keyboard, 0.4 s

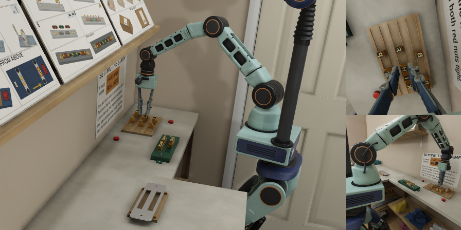R -63 769 2111, 0 100 0, -98 0 19, 24. Base. Camera 1665, 3 35 94, 100 -10 0

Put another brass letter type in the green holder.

> f21 w2
